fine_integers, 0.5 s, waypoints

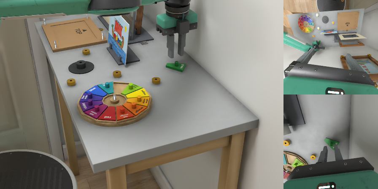R 647 -55 854, -1 0 -100, 95 30 -1, 23. L 516 88 1308, 0 0 -100, 0 100 0, 110. Camera 425 -1093 1383, 9 84 -54, 99 -13 -2
64712,-5532,85402,-18539,-25326,74,2271,51626,8777,130801,14,-31401,-18,11000

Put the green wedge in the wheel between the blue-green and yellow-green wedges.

65069,-5515,82283,-18546,-25319,-82,2271,51626,8745,130809,15,-31410,-15,11000
